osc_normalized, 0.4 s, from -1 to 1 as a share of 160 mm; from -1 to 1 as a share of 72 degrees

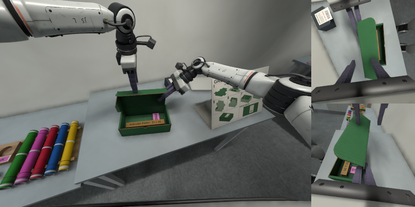R 575 -39 154, -8 71 -70, 99 11 0, 9. L 557 82 262, 11 0 -99, -99 -7 -11, 61. Base. Camera 148 -3 571, 68 -2 -73, -3 -100 0

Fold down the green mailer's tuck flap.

[-0.042, -0.017, -0.009, -0.005, -0.001, -0.011, 0.25, -0.027, -0.001, -0.233, -0.008, 0.080, 0.001, 0.04, 0.000, 0.000, 0.000]
